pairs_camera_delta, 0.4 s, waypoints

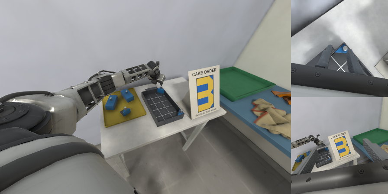R 428 83 43, -5 -62 79, 100 -5 3, 110. L 102 -106 744, 30 29 91, 85 35 -39, 36. Head 34 42. Camera 523, 0 -74 -67

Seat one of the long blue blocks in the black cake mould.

R: position x=+0 y=+0 z=+0 | L: position x=-147 y=+13 z=-32 rotation rx=+0.0 ry=+7.6 rz=+6.9 | head pan=-0.2 tilt=+0.0
